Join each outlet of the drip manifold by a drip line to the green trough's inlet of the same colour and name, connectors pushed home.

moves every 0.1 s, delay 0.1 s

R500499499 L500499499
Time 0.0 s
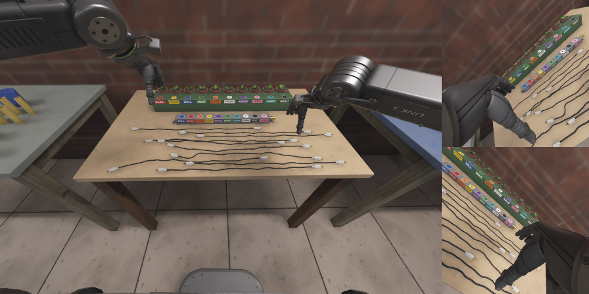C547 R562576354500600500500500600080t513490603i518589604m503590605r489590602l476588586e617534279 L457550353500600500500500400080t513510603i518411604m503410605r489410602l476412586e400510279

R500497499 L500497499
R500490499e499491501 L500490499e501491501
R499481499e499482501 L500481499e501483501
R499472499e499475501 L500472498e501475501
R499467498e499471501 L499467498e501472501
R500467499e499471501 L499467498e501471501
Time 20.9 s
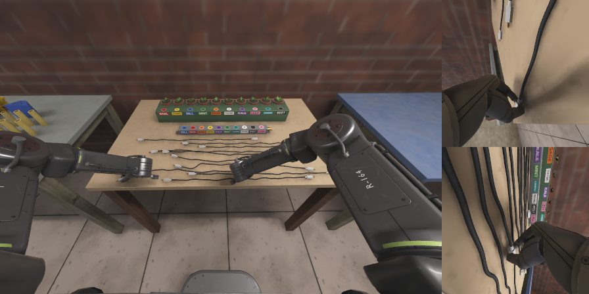C547 R547645357571570505493500600001t513530604i513551605m505537556r492534550l482533545e566558312 L395645342437571469544500410002t513471604i513450606m505462553r492465547l482465543e401556295

R500461505502505507500t501510497i502490497m500500498r500501498 L525457506505501493500t501489496i502512496
R502455510503509511500 L536450511507501488500e495468495
R506453515505513516500m500501498l500501500 L549448517510502483500t500487496i501514495e496470495
R509453520506516521500t500511496r499501499l500501500 L558447522512502479500t501485495i503516494e500472497
R513453523507518524500 L564448524514503476500t501482493i503518493e499476496
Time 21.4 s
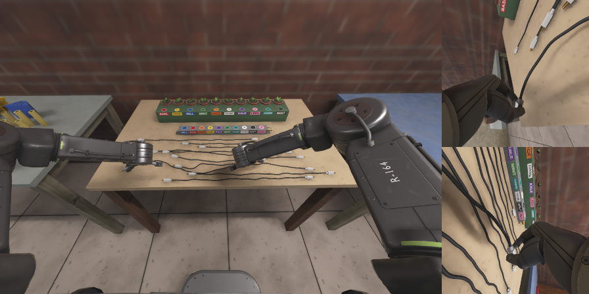C547 R547630360561579501504496600002t513529604i514551605m505538553r492535548l482534543e571548311 L407629346447581476542502409002t514471604i513450606m505462552r491464547l481465543e399545294

R514453524507519526500 L566449525515503475500t501480491i503521491e503479499
R515454524508520526500 L568450526515502474500t502478490i504523489
R515455524508519526500 L569453526515501474500t502476489i505525488
R515457525510518527500e528488486 L571458527515499474500
R516460526511515528500e527491486 L572462528515497474500
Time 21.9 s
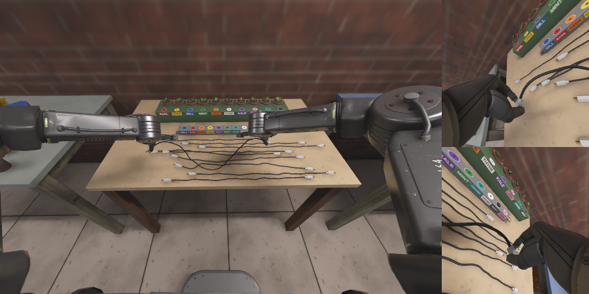C547 R551613370530595497532492594002t513529604i514551605m505538552r491535548l482535543e584540307 L434610358477597496541506409001t514470604i513450606m505462552r491464547l481465543e400537293

R517462527513513528500 L574466529515495474500
R518465528514511528500t501512496i501489496r500501499 L575469529515494473500e530500521
R517467529516509528500t501511496i501490496 L576471529515493473500e533502522
R518469530517509528500t502514495i502487495 L575472529515493473500e536504522
R517470530517508529500t502516494i503485495 L576473529516492473500e539507522
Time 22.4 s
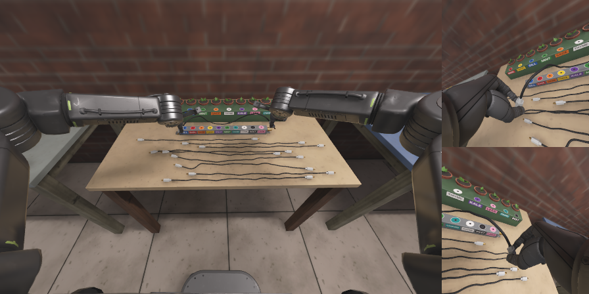C547 R556599382493599513550493586002t513529604i513551605m505538552r491536547l482535543e595537301 L464597371512598516551508414001t514470604i513450606m505462552r491464547l481465543e409536300

R517470529517508529500t502518493i503483494 L576473530516492473500e543510522
R517470529517508529500t501521491i503481492 L576473530516492473500e546512521
R517471529517508528500t502523490i503478490 L575474529515493473500e548514519
R516473527517508526500t502523489 L570476527514494475500e548514516
R513476525515507524500 L563479524513494477500e546516513
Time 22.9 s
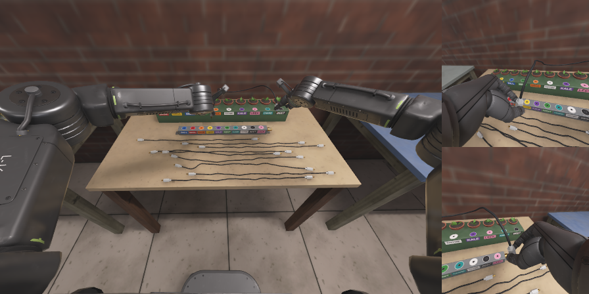C547 R561587395459584536562496579001t513530604i514551605m505538552r491536547l482535543e603541296 L495586384542583537562504421001t514470604i513450606m505462552r491464547l481465543e426539308

R510480519512506519500i503477489 L549484519511495482500e539512509
R507486513508504513500 L535488513508496487500
R503491507505502508500t502520492i502479491 L520493507505498492500
Rt501513495i502486495l500501499
Rt501509497i500490497 Lt500482493i504519492
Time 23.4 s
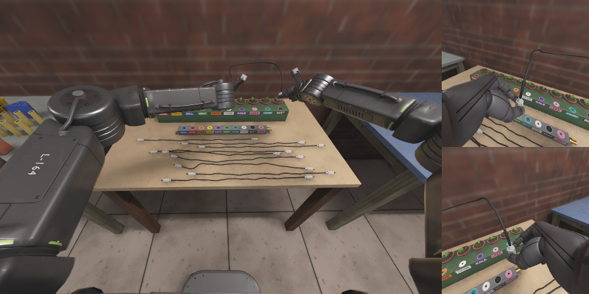C547 R564580403445567549567501574001t513530604i516551605m505538552r491536547l482535543e604544294 L513580391555568549566500425001t514470604i513450606m505462552r491464547l481465543e440542312

R499498499501501500500t501510497 Lt498489496i502512496
hold
R499499498 Lt499489496
hold
hold
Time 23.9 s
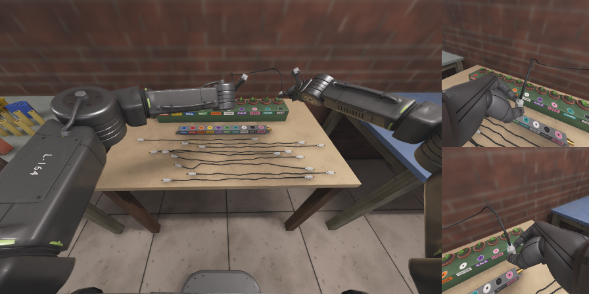C547 R564580403445567550568500574002t513530604i513552605m505538552r491536547l482536542e604544294 L513580391555567549566500425002t512471604i513450606m505462552r491464547l481465543e440543312

hold
hold
R498499499 L498499499
R497499498 L497499499
L496499499
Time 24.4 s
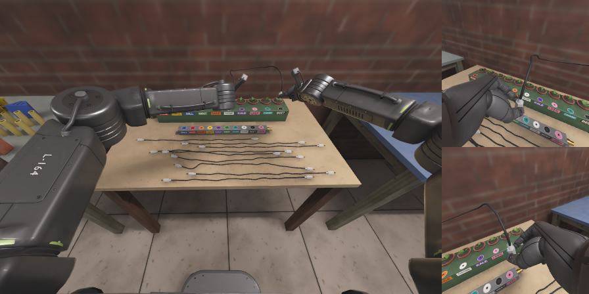C547 R564580403445567550568500574002t513530604i513552605m505538552r491536547l482536542e604544294 L513580391555567549566500425002t512471604i513450606m505462552r491464547l481465543e440543312

hold
L498499498
hold
hold
hold
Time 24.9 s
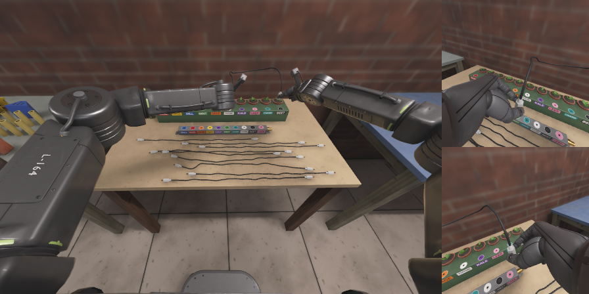C547 R564580402445567550568500574002t513530604i513552605m505538552r491536547l482536542e604544294 L512580391555567549566500425002t512471604i513450606m505462552r491464547l481465543e440543312

hold
B503499500
B510497501
B520493501
L500502502 B530490502
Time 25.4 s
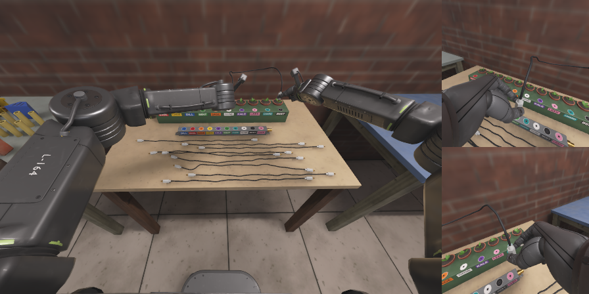C547 R564579403445567551568500574002t513530604i513552605m505538552r491536547l482536542e605544296 L513579392556567550566500425002t512471604i513450606m505462552r491464547l481465543e440543314

B539487502
B544485502
B546484502
B544485503
B540487503
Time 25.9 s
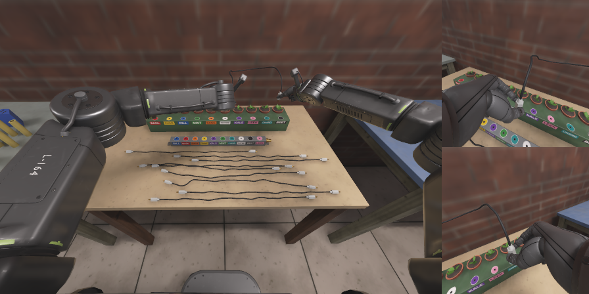C547 R564580403445567550568501574002t513530604i513552605m505538552r491536547l482536542e603544292 L512580391555567549566500425002t512471604i513450606m505462552r491464547l481465543e439543309

B534489502
B526491501
B516495501
hold
hold
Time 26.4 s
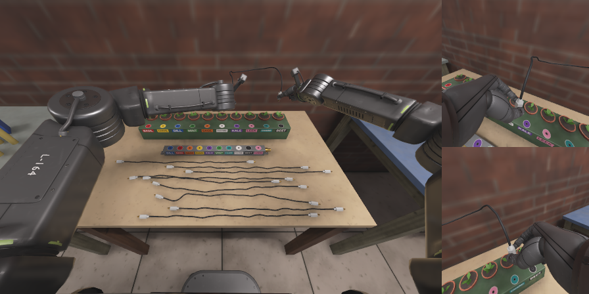C547 R564580402445567550568501574002t513530604i513552605m505538552r491536547l482536542e604544292 L512580390555567549566500425002t512471604i513450606m505462552r491464547l481465543e439542310

hold
R499499499
hold
Rt500510496i502489496
hold
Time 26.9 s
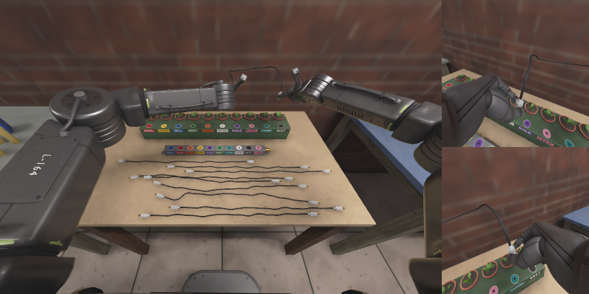C547 R564580403445567550568500574002t513530604i513552605m505538552r491536547l482536542e604544295 L512580391555567549566500425002t512471604i513450606m505462552r491464547l481465543e440543312

hold
hold
hold
Lt501488496
hold
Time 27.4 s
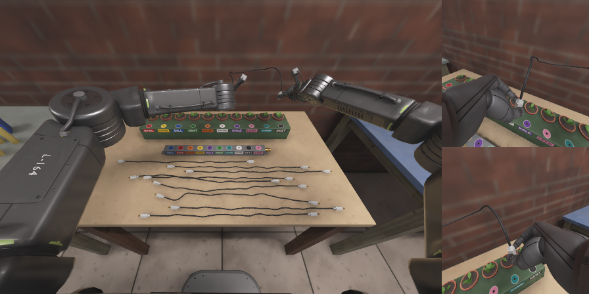C547 R564580403445567550568500574002t513529604i513551605m505538552r491536547l482536542e604544295 L512580391555567549566500425002t513471604i513450606m505462552r491464547l481465543e440543312

hold
hold
R498506500501500500500 L498508496
R497515504 L498519494501500500500
R496530509502500500500 L497537490
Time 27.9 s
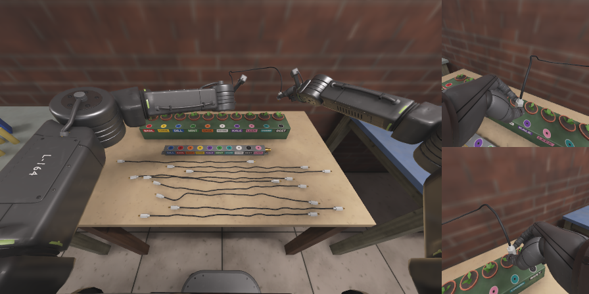C547 R564581403445567550568500574002t513529604i513551605m505538552r491536547l482536542e604544295 L512581391555567549566500425002t513471604i513450606m505462552r491464547l481465543e440543312

R495542513503499500500e491516509 L496552486502500501500e499528501
R495551515504499501500e481531514 L496562484e499521499
R494554515504499501500t500512496i502489496e477536515 L496567482503500501500e499545498
R495554513504500501500t500515495i502486495e476539513 L496567482e498557495
R496551510t501517494i503484494e476537511 L496567483502499501500e498570489
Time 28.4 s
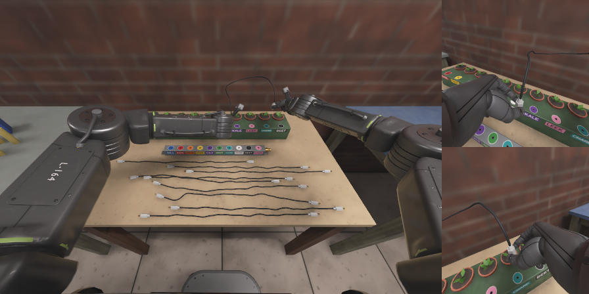C547 R562600409444564553567498574002t512530604i513551605m505538552r491536547l482536542e597556300 L511605385554566551566503425002t513471604i513450606m505462552r491464547l481465543e438558312

R496546506t501519492i503482492 L497561487e502566486
R497541502t502521491i504479491 L497555491e504559484
R499534499t502519492i503481492 L498546495e506546485
R500528498t501511496i502489496 L498537497e507536487
R499520498t501510497i501490497 L499526498e507526490
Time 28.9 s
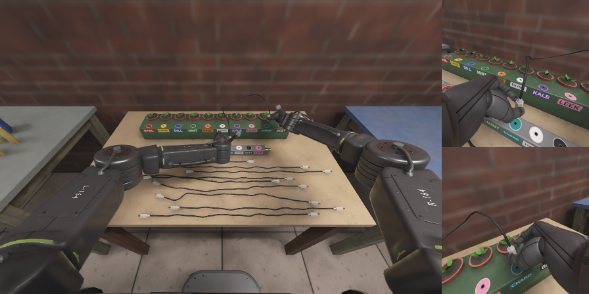C547 R562616411444563554567497574001t511530604i517551605m505538552r491536547l482536542e591567301 L511627382554566552567504426002t513471604i513450606m505462552r491464547l481465543e439579306

R499513498 L499517498e505518492
Rt502510497 L499509498
hold
hold
hold
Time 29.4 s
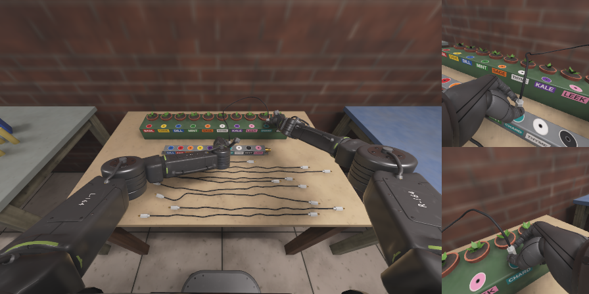C547 R562620411444563554567497574002t512530604i513551605m505538552r491536547l482536542e590570301 L511631382554566552567504426002t513471604i513450606m505462552r491464547l481465543e440584304

R499499499
hold
hold
hold
hold
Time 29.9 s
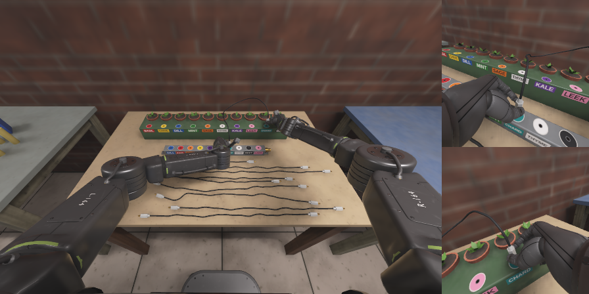C547 R562620411444563554567497574002t512530604i513551605m505538552r491536547l482536542e590570302 L511631382554566552567504426002t513471604i513450606m505462552r491464547l481465543e440584304

hold
L500499499
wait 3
R498501498 L500500499
R498503498 L500502499
R498504498 L500503499
